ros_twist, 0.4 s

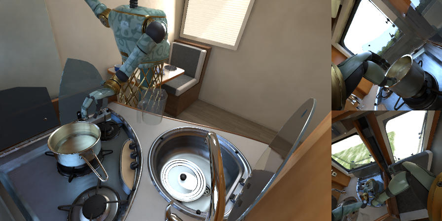R 301 -64 935, 21 83 -52, 87 -40 -28, 81, tips 13 -10 103, 18 89 104, 3 90 105. L 525 249 513, 53 11 -84, -82 -18 -55, 35, tips 13 -15 105, 17 -63 106, 3 -63 105. Camera 766 689 875, -72 -41 -56, -56 82 12

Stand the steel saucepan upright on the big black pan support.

right_twist: {linear: {x: 0.001, y: 0.000, z: 0.000}, angular: {x: 0.00, y: 0.00, z: 0.00}}
right_gripper: {position: 0.081}
right_thumb: {thumb_x: 0.000, thumb_y: 0.000, thumb_z: 0.000}
right_index: {index_x: 0.000, index_y: 0.000, index_z: 0.000}
right_middle: {middle_x: 0.000, middle_y: 0.000, middle_z: 0.000}
left_twist: {linear: {x: 0.001, y: 0.002, z: -0.027}, angular: {x: 0.00, y: 0.00, z: 0.00}}
left_gripper: {position: 0.035}
left_thumb: {thumb_x: 0.000, thumb_y: 0.000, thumb_z: 0.000}
left_index: {index_x: 0.000, index_y: 0.000, index_z: 0.000}
left_middle: {middle_x: 0.000, middle_y: 0.000, middle_z: 0.000}
